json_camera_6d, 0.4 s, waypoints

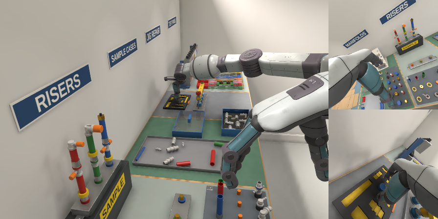R 88 -86 1799, 7 89 45, -8 -45 89, 29, tips 21 24 153, 22 92 154, 9 54 93. L 178 98 409, 6 91 42, 100 -2 -9, 119, tips 22 14 152, 30 -130 154, 6 -130 154. Base. Camera 714, -6 -91 -41
{"right": {"position": [0.088, -0.086, 1.799], "rotation": [-0.994, 0.096, -0.043, -0.082, -0.450, 0.889], "gripper": 0.029, "thumb": [0.021, 0.024, 0.153], "index": [0.022, 0.092, 0.154], "middle": [0.009, 0.054, 0.093]}, "left": {"position": [0.178, 0.098, 0.409], "rotation": [0.070, -0.421, 0.905, 0.996, -0.023, -0.088], "gripper": 0.119, "thumb": [0.022, 0.014, 0.152], "index": [0.030, -0.130, 0.154], "middle": [0.006, -0.130, 0.154]}, "base": [0.000, 0.000, 0.000]}

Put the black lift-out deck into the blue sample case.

{"right": {"position": [0.089, -0.087, 1.800], "rotation": [-0.994, 0.096, -0.044, -0.082, -0.449, 0.890], "gripper": 0.029, "thumb": [0.021, 0.024, 0.153], "index": [0.021, 0.092, 0.154], "middle": [0.008, 0.054, 0.093]}, "left": {"position": [0.178, 0.098, 0.409], "rotation": [0.070, -0.420, 0.905, 0.996, -0.023, -0.088], "gripper": 0.119, "thumb": [0.022, 0.014, 0.152], "index": [0.030, -0.130, 0.154], "middle": [0.006, -0.130, 0.154]}, "base": [0.000, 0.000, 0.000]}
